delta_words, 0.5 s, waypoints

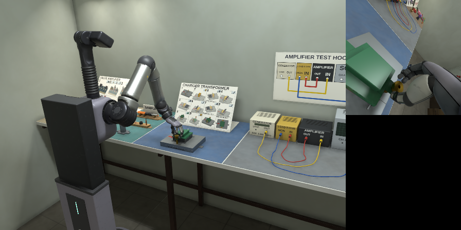R -19 682 1503, 0 100 0, 79 0 -61, 29, tips 11 18 104, 20 60 105, 5 60 105, -9 35 51. Base. Camera 766, -2 35 94, 100 6 0

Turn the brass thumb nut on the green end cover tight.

R left 2 near 1 ccw 35 close 1t500500500i500500500m500501500r500499504 B500500500
